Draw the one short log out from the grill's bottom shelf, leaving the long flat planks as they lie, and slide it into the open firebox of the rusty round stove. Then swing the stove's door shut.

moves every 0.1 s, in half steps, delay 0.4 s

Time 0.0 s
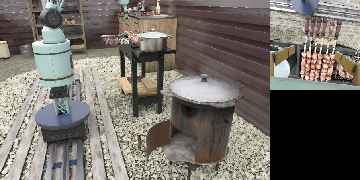C523 R472555797500600500476500597176e400394742

hold
B500500504
B500499514
B500497528
B500496543
B500495555
B500494565
B499493571
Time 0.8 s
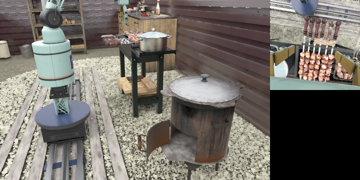C523 R469555800500600500473500596176e399394743

B499493575
B499493576
B498494574
B498494570
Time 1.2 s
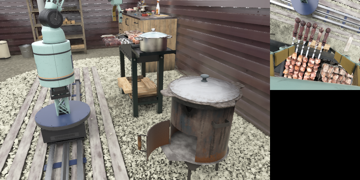C523 R449555820500600500458500591176e391394752

B498495562
B498496552
B498497540
B499498526
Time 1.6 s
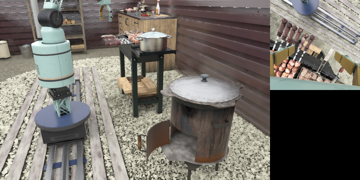C523 R417555841501600499439501579176e376394762

B500499511
hold
hold
hold
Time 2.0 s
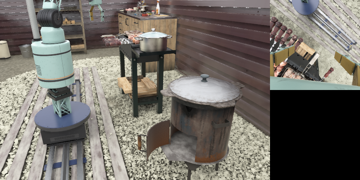C523 R394555850501600499428501570176e363394766

hold
hold
R480542508511506497487
R461582514522512493474
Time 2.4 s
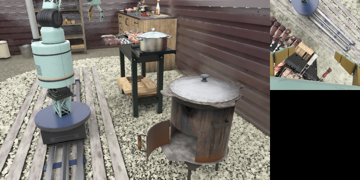C523 R393555851500600500428500569176e362394766

R456606516527514491500
R463604515528514494469
R468606515529514497500
R469608516529514497484
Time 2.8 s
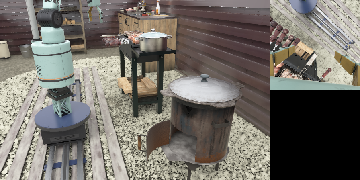C523 R391560852501600504430498571173e362394767

R469608516528512499500
R471608521528512499481
R485606520525512495500
R495604518521514490482
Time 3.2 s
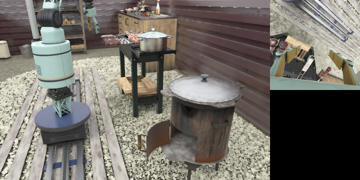C523 R383583855507597522437487577133e360399776

R525598508515514483500
R547592500511514474500
R552592500507514470500
R547594504507512470500
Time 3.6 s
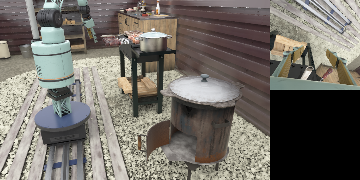C523 R379603859511592537443475578109e361412793

R544594511505512469500
R542594515505510469500
R539594520503510468500
R540594523503510468500
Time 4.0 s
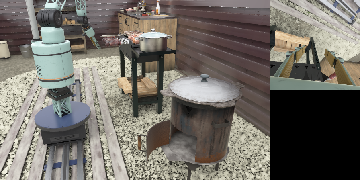C523 R388625861531585543447478582096e360432812

R536592525503510468500
R538594526503512468500
R539596529503512468500
R541598530502512470500
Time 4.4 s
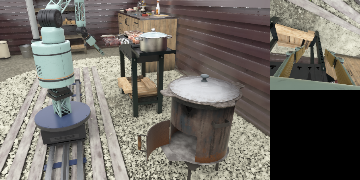C523 R397644865549576542449486585096e357459830

R543598531503514472500
R543598529504516475500
R546600528505518478500
R550598526505518482500
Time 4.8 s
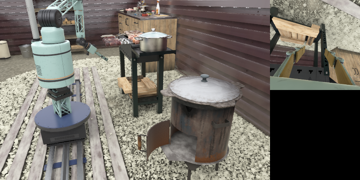C523 R406664871567563538454495589096e350489843

R547588522506516485500
R529554513505508491500
hold
hold
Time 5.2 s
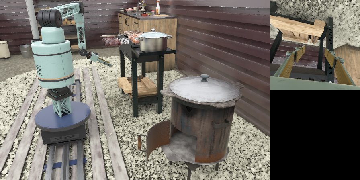C523 R416685877581550529466500594096e347520850

hold
hold
R504506502500500500500
R520534513502500492500
